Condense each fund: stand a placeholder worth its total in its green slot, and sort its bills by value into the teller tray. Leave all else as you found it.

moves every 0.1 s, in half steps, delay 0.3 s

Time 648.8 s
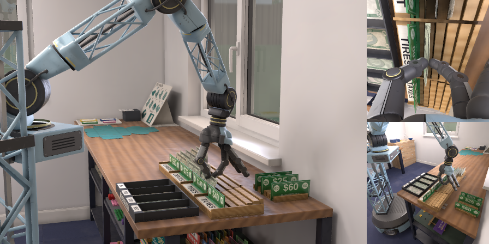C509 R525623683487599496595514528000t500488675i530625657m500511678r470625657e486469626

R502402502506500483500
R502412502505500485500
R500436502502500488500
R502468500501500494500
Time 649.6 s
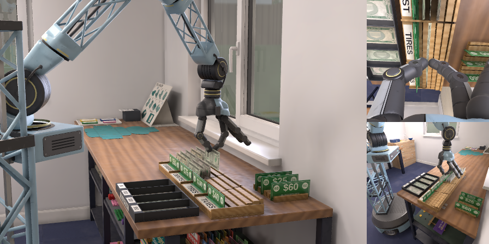C509 R526598684500600500596500528000t500488675i530625657m500511678r470625657e469450622

hold
hold
R486500491502486498500e497494483
R471500482505470497500e489486467
R458498467505458495500e481478455
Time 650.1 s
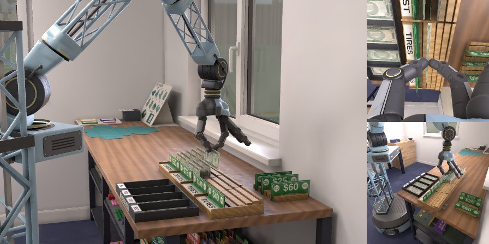C509 R526598684500600500596500528000t500488675i530625657m500511678r470625657e470450622

R447498460508448493500
R442500457509442494500
R442500455511440496500
R442500455511440498500
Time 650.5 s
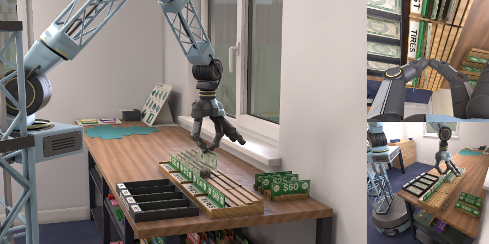C509 R520599680502600502589497546000t500488675i530625657m500511678r470625657e467447617

R442500455510440500500
R444500455510442500500e497506407
R446502456510444502500e502514402
R448502456509444504500e503522400
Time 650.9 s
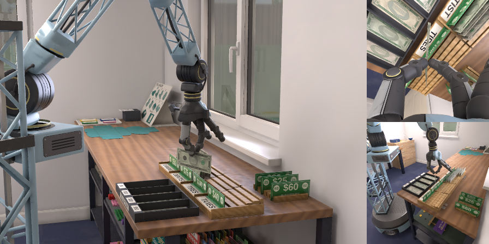C509 R506599670502599512556489582000t500488675i530625657m500511678r470625657e461442598

R446502458509442504500e505528401
R446504458509442504500e507536401
R448508458509442506500
R453530470509450506500
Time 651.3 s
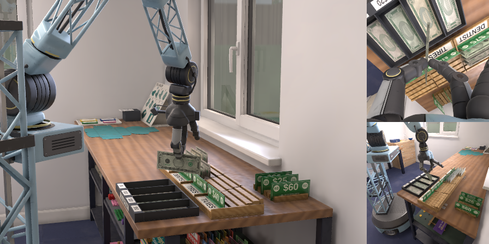C509 R494599661495598518517483597000t500488675i530625657m500511678r470625657e461446578

R459558483507460506500
R472578498505476505500
R487584512
R492574519505500503500
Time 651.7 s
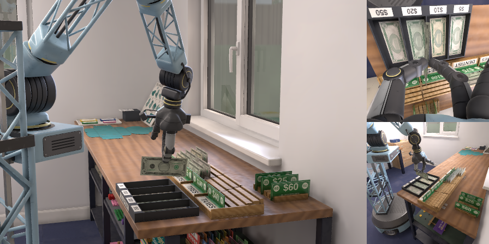C509 R484602654485597520482477596000t500488675i530625657m500511678r470625657e463453565

R494560519510500502500e546552504
R499544506512500502500e532554474
R504534493514500503500e518554453
R508524479514502503500
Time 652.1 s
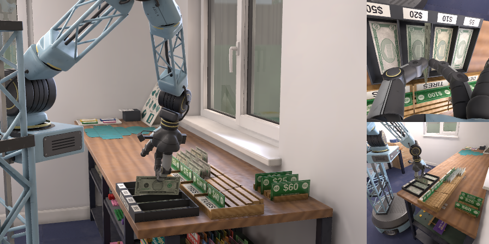C509 R479619656480595522472473592000t500488676i530625657m500511678r470625657e476465567

R509518469513502505500
R507510477510500502500
hold
R500500500500500500500
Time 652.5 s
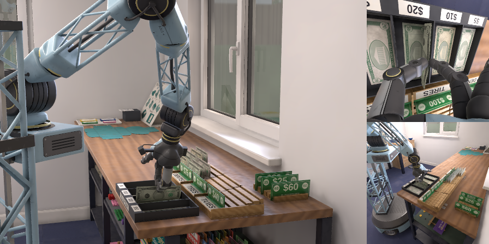C509 R480627655478592531473464589000t500488676i530625657m500511678r470625657e480476558

hold
Rt500497500m500501500
Rt500493500m500505500
R500498500t500490500m500508500
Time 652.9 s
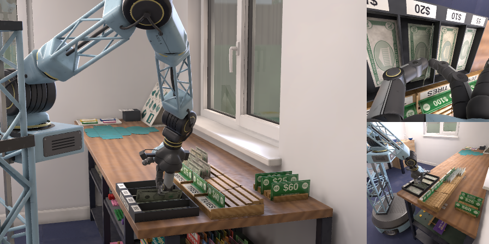C509 R480628652477591535474459587000t500488676i530625657m500511678r470625657e479481550

R502476490t500494500m500506500
R507448479499502496500m500503500
R512420480492510488500e437426487
R516404491484518480500e427406505
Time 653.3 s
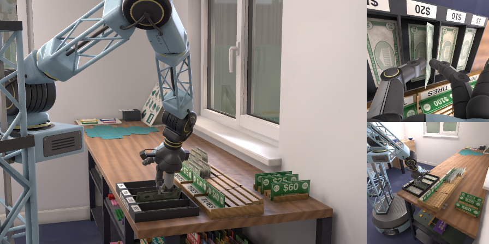C509 R480628652477591535474459588008t500483676i530625657m500514678r470625657e479481550

R524414513481526482500m500499500e442406543
R528448543484534488500e482430576
R531476564485538495500e516462589
R534486573486540497500e529482586
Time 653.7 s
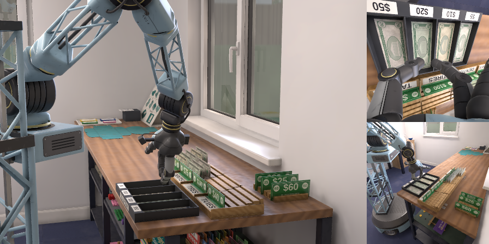C509 R484610649489595529478469593014t500480676i530625657m500517678r470625657e464462551

R535488577488544499500e541504578
R535494585488546499500e555524571
R539498588487548501500e566544567
R539500588487548503500e571560562
